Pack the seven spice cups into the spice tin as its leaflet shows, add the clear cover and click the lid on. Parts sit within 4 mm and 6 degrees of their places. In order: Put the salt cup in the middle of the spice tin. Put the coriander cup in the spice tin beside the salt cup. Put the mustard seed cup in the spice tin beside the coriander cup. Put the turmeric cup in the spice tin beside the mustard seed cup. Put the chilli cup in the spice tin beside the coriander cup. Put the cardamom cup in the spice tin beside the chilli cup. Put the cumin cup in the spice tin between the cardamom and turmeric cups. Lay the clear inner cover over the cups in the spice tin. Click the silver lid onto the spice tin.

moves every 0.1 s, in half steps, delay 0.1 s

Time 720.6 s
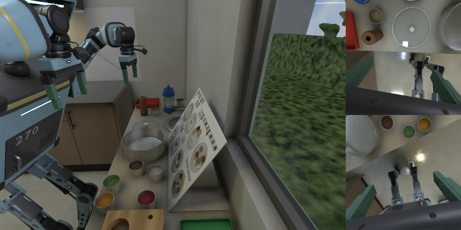C527 R419552376500600501482501402109e399516304 L442564476500600500483500401110e388516531

hold
B501503500
B505509500
B509517500
B512524500
B514528499
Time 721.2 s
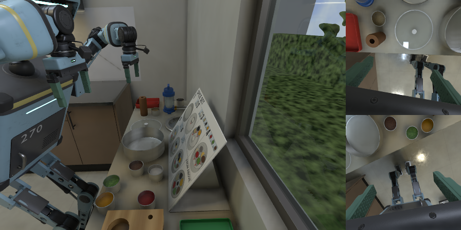C527 R423552380500600501482501402109e401516308 L445564480500600500483500401110e390516534

B515530499
B514527500
B511522500
B508515500
hold
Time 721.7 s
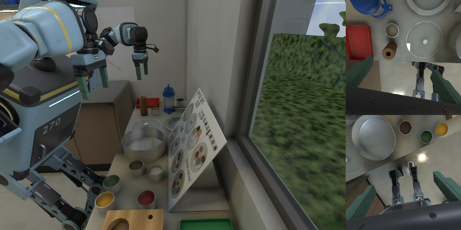C527 R433552394500600501482501402109e411516321 L456565494500600500483500401110e401516547

hold
hold
hold
hold
hold
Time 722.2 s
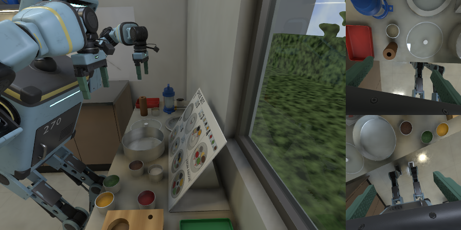C527 R433552394500600501482501402109e412516322 L456564494500600500483500401110e402516548

hold
hold
hold
L501500504500498500500
L500500512500496500500
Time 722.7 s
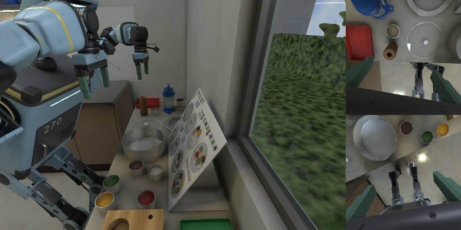C527 R433552394500600501482501402109e412516322 L456564494500600500483500401110e402516548

L498502520500494498500
L497504526498490498500e483514515
L497504534498488498500e478516518
L496506540498486498500e478522520
L494510544498486500500e477530524
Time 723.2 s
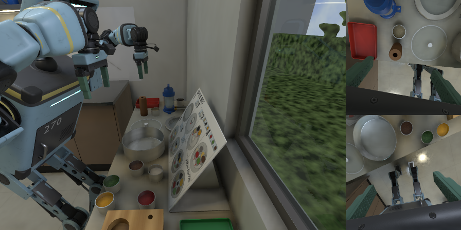C527 R433552394500600501482501402109e412516322 L455565501502600499492499400110e398519552

L493514546498484500500e477536526
L494518544496482499500e477540526
L492522543496484501500e477544526
L492526539496484501500e481550525
L494532533496486501500e488554522
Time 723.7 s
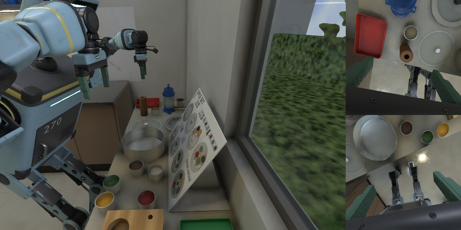C527 R433552394500600501482501402109e412516322 L453570513502600495507495400110e392530559

L495536527495488503500
L496538520495488503500
L500540510495490503500e508560512
L504540501495494503500e519566508
L507538493497498504500e526560503
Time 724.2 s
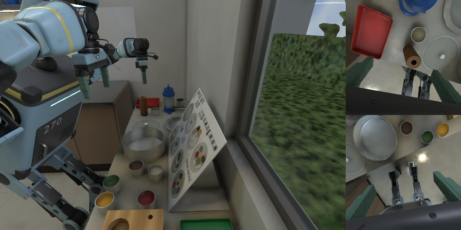C527 R433552394500600501482501402109e412516322 L453580519501600490518490402110e390547564

L509536485499500504500e531552500
L512532480e536550495
Re500500500 L515528474502502502500e541546490
L516522470502504502500e543538488
L517518467504506501500e546532484
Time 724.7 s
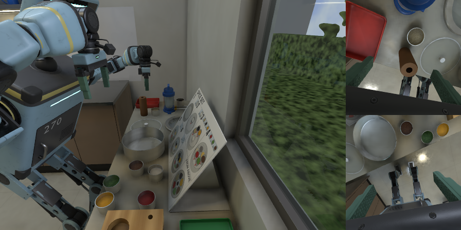C527 R433552394500600501482501402109e412516322 L456589514498599490518490402110e399561564

L516516469506508499500e547524480
L516510470506506499500e540516483
L514506472506506499500e538510483
L513502474507506497500e534504484
L512500478507506497500e529504485
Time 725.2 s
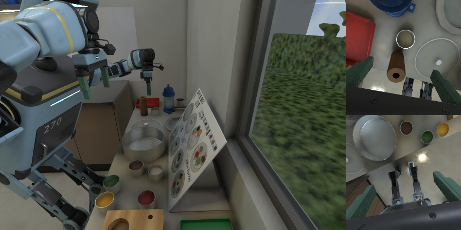C527 R433552394500600501482501402109e412516322 L460592506498600496512496401110e411567559

L510500482505504497500e523502488
L507500485505502497500e516500493
L506500491
L503500494
L500500498500502500500
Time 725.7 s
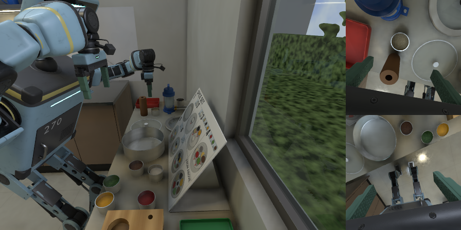C527 R433552394500600501482501402109e412517322 L463592502500600500509500400110e417568556

hold
hold
R516522493500500500460 L500500500500500500460
R531544486500500500460 L500500500500500500460
R545566478500500500460 L502500500500500500460
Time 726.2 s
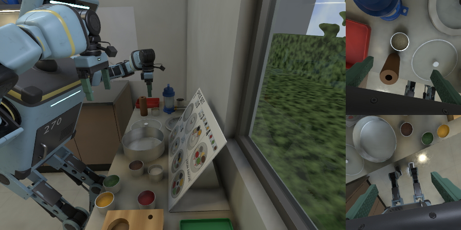C527 R435555393500600501482501402094e413518322 L462592502500600500509500400103e417568556

R556578474500500500460e516544481 L502500500500500500460
R561584471500500500460e516548481 L500500500500500500460
R561586471500500500460e516550483 L500500500500500500460
R560586473500500500471e515552485 L500500500500500500462
R560586473e514546490
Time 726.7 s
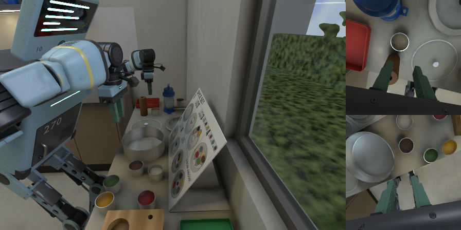C527 R451577386499600501482501402022e417530317 L463592502500600500509500400031e417568556

R561586471
R561586471
R560584473
R560584475
R560582475
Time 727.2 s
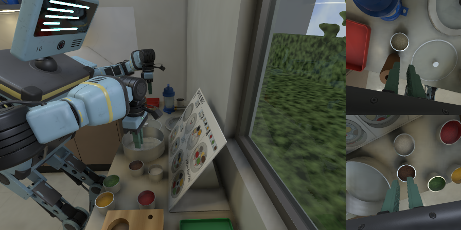C527 R467601378499600500482500402015e422544315 L463592502500600500509500400015e417567556

R556578474
R545562480
R531544486
R515520495
R504504499
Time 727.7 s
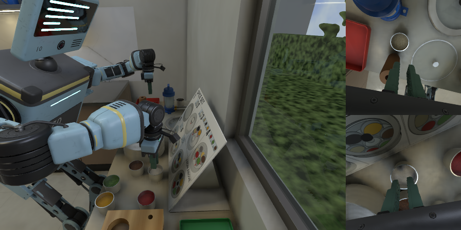C527 R479618372499600500482500402015e425555318 L463592502500600500509500400015e417567556

hold
hold
hold
R498514500e500500500
R498530498
R498532498
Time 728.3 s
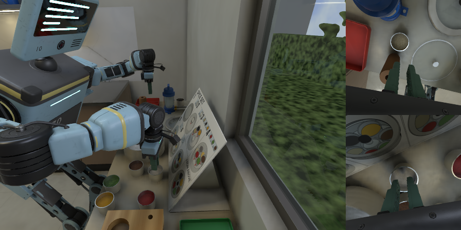C527 R479620372500600500482500402015e425556318 L463592502500600500509500400015e417567556

R498526500
R500514500
hold
hold
hold
R500500500500500500515
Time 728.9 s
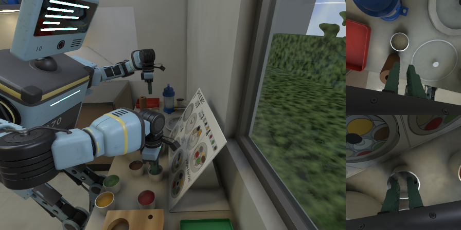C527 R479625372500600500482500402015e425558318 L463592502500600500509500400015e417567556

hold
hold
hold
R499486504 L502510502500496500500
R497460507 L505530505500490500500
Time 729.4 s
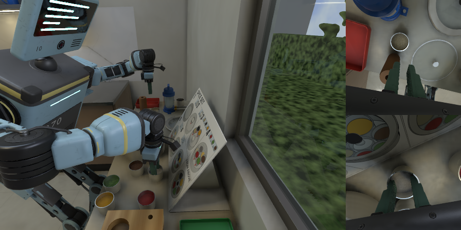C527 R479625372500600500482500402028e425558318 L463592502500600500509500400015e417567556

R492436519 L509552508500486500500
R485422536 L510568512500486500500
R478426559 L511576514500486500500
R470444580e514460541 L514578513500484500500
R464468593e519472550 L512568512500488500500
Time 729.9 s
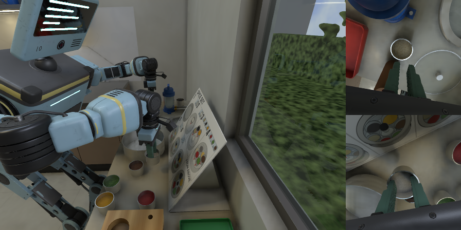C527 R476608380500600500482500402027e426550321 L465606504500600500520500402015e413570558

R461488598 L508548510
R461498598500500500500 L505528505
R463502595
R468504581
R476504563
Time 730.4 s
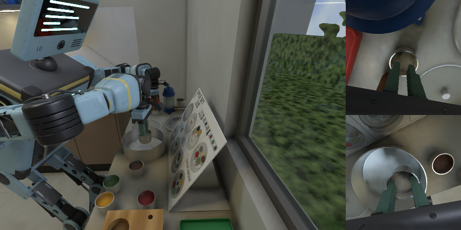C527 R466604406500600500482500402028e432546337 L467618506500600500525500403015e411572558

R485500538
R493500517
hold
hold
hold
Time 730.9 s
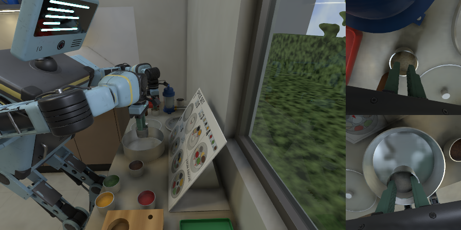C527 R462605416500600500482500402027e434546344 L467618506500600500525500403015e411572558

hold
Le500486502
hold
Le502480500
hold
Le500482502
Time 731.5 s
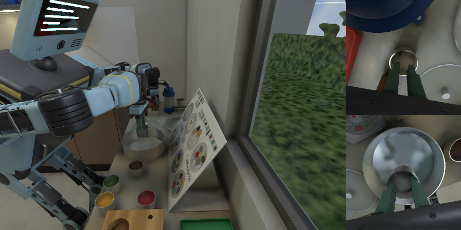C527 R462605416500600500482500402027e434546344 L467618506500600500525500403015e411569558

hold
Le500482502
hold
Le500484502
hold
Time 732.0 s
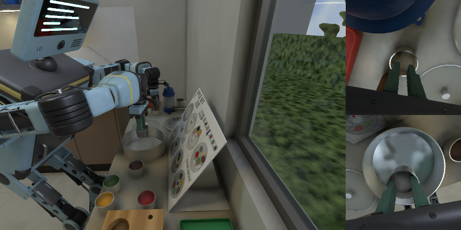C527 R462605416500600500482500402027e434546344 L467618506500600500526500403015e411565559

Le502486500
hold
hold
hold
R502520498 L502514500
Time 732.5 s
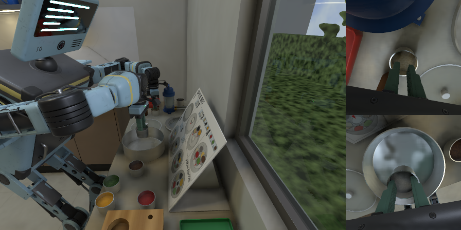C527 R462605416500600500482500402027e434546344 L467618506500600500525500403015e411562559

R503542494 L502526500
R503556496e504522501 L502528500
R502560498 L500522500
R500552500 L500512500
R500542500
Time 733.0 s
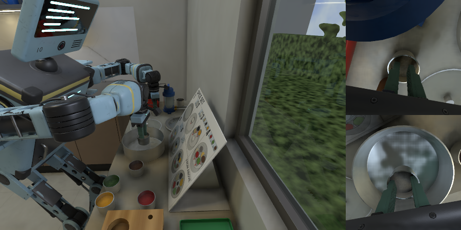C527 R463616415500600500482500402027e434551344 L468623506500600500526500403015e412564559

R500530500
R500520500
R500510500
hold
R500500500
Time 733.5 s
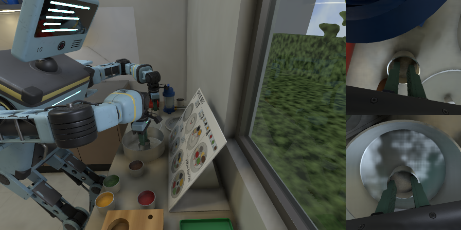C527 R463624415500600500482500402027e435556345 L468624506500600500525500403015e412564559

hold
R500500500500500500490 L500500500502500500515
R500500500500500500490
R500500500500500500494
hold
R500496500 L498496498
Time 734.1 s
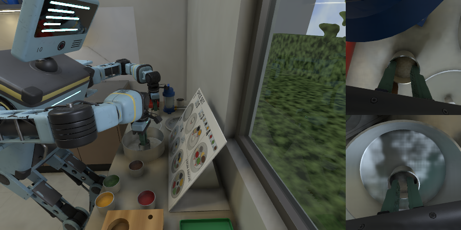C527 R463624415500600500482500402015e435556344 L468624506500600501526501403028e412564558

R498476498 L498482487500502500500
R498454491 L499464471500506500500
R492440470 L499460443500506500500
R486436446 L498464418498506500500
R480450425 L496470405500508500500e560488463
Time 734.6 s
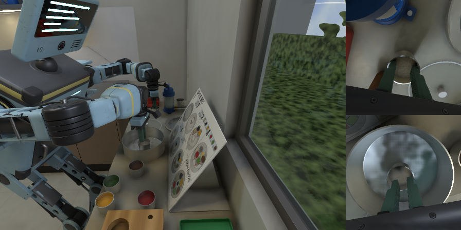C527 R462615412500600500482500402015e434551341 L467618499500600500523501403028e416563556

R476470412 L495470401500506500500e566484454
R474486405 L495472401500506500500e570486442
R474498403 L495472401500508500500e566488442
R474506403 L495470401500508500500e566486431
R474514403 L495472401500506500500e563486425
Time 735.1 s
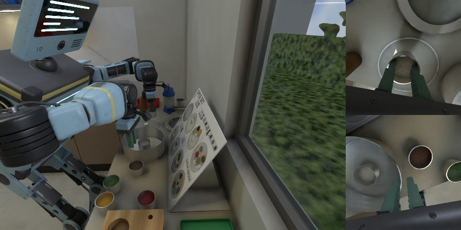C527 R455607388500600500482500402015e424547318 L466610473500600501516501401028e434559542

R474520403 L495478401498506500500e555486425
R475524406 L497480400498506500500e552484418
R475526408 L495488399500506500500
R474526405 L493492399500508500500
R477522410 L495494399498508500500
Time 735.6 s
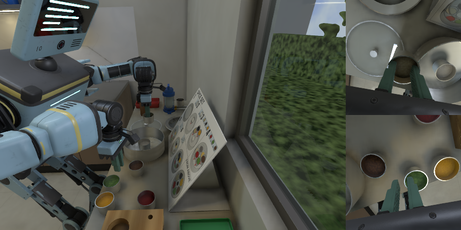C527 R448613362500600500482500402015e407551297 L464604445500600501510501400028e450556520

R477524418e433514456 L495500399498506500500e530496408
R482518435e448508465 L495504399500506500500e523490401
R488512455e465504481 L495502399500508500500
R494506477 L496502404498508500500
L497504412498506500500
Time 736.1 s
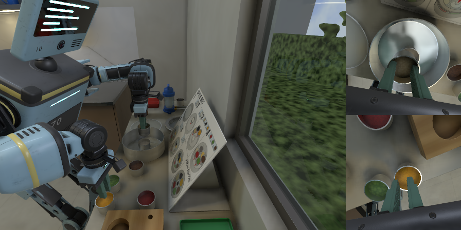C527 R442618342500600500482500402015e391555286 L463604417500600501503501400028e458554493

L495502432
L497500451
L499500475
hold
L500500500
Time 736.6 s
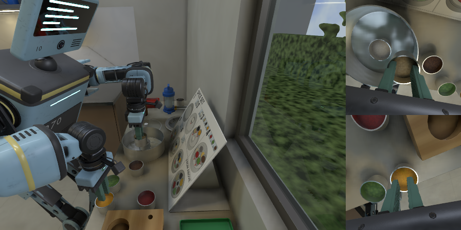C527 R442618341500600500482500402015e390555285 L462604400500600500500500400028e458554477

hold
L500504500
L499520504
L501540506
L501554504
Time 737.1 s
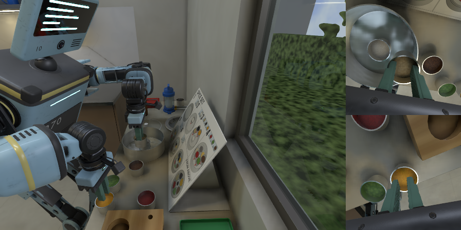C527 R442618341500600500482500402015e390555285 L462606400500600500500500400028e458556477

L500560500
L498554500e500522498
L498542500
R500500500 L500526500
L500520502
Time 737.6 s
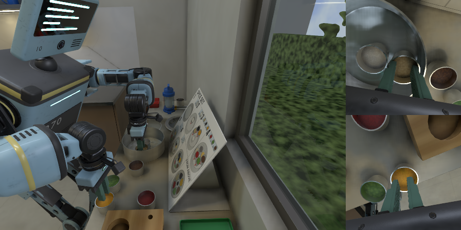C527 R442618341500600500482500402015e390555285 L462620401500600500500500400028e458563477

L500510500
L500502500
L500502500
hold
L500502500500502500490
L500502500500502500490
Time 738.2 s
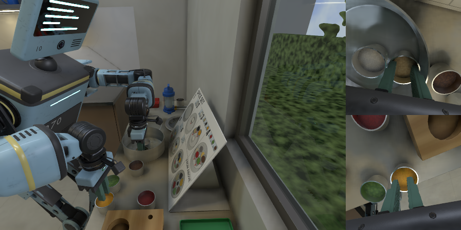C527 R442618341500600500482500402015e390555285 L462623401500600500500500400028e458564478

L500500500500500500494
hold
L500494500
L502474502
L505452507500498500500
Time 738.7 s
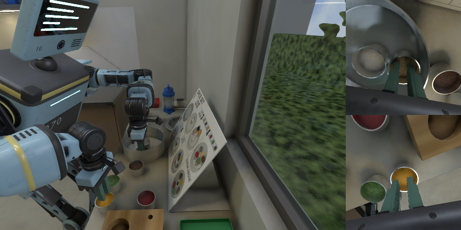C527 R442618341500600500482500402015e390555285 L462623401500600500500500400015e458564477

L515436525500490500500
L527432550500482500500
L539446573500478500500e498466565
L544464586500476500500
L546476590500476500500
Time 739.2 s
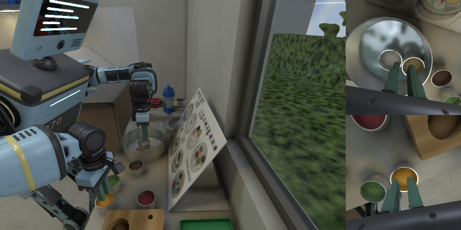C527 R442618341500600500482500402015e390554285 L467607411500600500511500401015e458556488

L545478592502478500500
L545478594502478500500
L545476594500478500500
L541476595500478500500e476490571
L541478595502478500500e473484566
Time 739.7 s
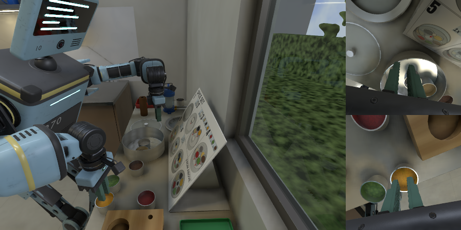C527 R442618341500600500482500402015e390554285 L480600436500600500532500405015e454554509

L538476597502478500500
L537476595500478500500
L536478599500476500500
L534478596502478500500
L534476598502478500500
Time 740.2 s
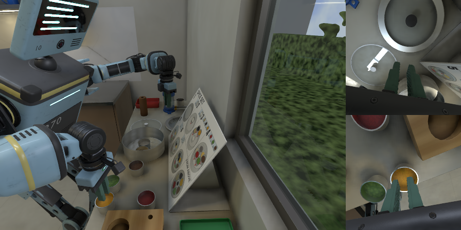C527 R442618341500600500482500402015e390554285 L490594463500600500552500415015e447552526

Re502500500 L532476598500478498500e472490539
L530478599500476498500e473488535
L527476601502476500500
L527474601502478500500
L526478599500478500500
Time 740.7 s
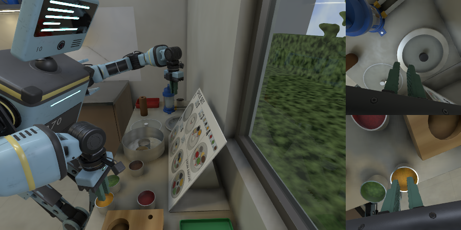C527 R442618341500600500482500402015e390554285 L499587491500600500570500428015e439550536

L524478598500478498500
L521480602502478498500
L519492600502478500500e486490511
L518508595500478500500
L515542580500478498500
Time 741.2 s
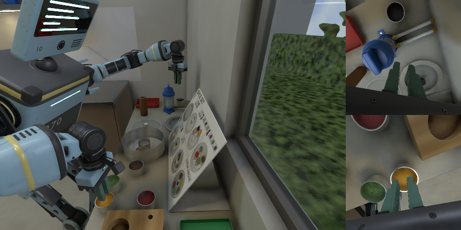C527 R442618341500600500482500402015e390554285 L505582518500600500583500444015e435549541

L512576565502478498500
L508590554502478500500
L507590550500478500500
L505590548500476498500
L506584544500478498500
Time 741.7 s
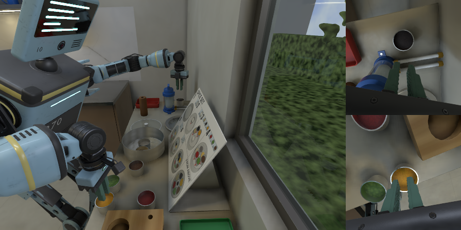C527 R442618341500600500482500402015e390555285 L509601536500600500593500463015e433557544

L505568536
L503546525502496500500e505510497
L500522512
L500506502
hold
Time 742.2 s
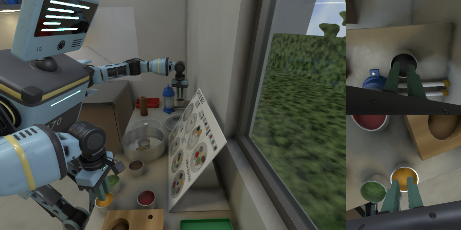C527 R442618341500600500482500402015e390554285 L510617545500600500596500474015e433562544

hold
L503514496
L503528493
L503530494
L500524498
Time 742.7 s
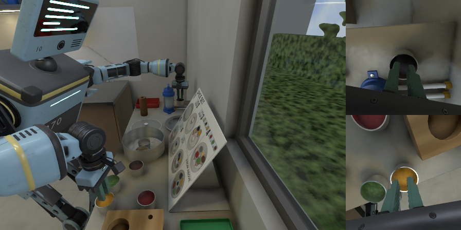C527 R442618341500600500482500402015e390554285 L510620544500600501596500473015e433563544

L500514500
hold
hold
L500498498498500500515
hold
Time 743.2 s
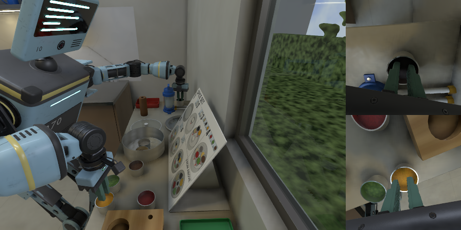C527 R442618341500600500482500402015e390554285 L510624544500600501596500473015e433564544

hold
hold
L500496500500502500500
L501476496500512500500
L500450488500522500500
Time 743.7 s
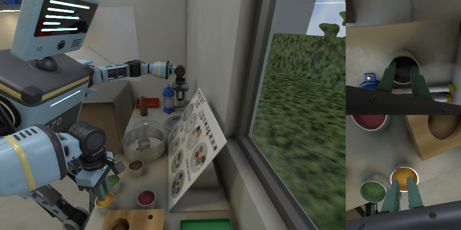C527 R442618341500600500482500402015e390554285 L510623543500600500596500472028e433564544

L499424475500524500500
L498406467500526500500
L499402461502526500500e505458493
L499404453500526500500
L495414440500524502500
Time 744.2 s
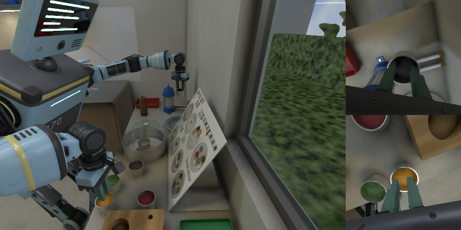C527 R442618341500600500482500402015e390554285 L510600535501600500586500450028e433557543

L492428427500524502500
L489458410500526500500
L485486399500526500500
L482504395500526502500e516496483
L479508396500524502500e514494482
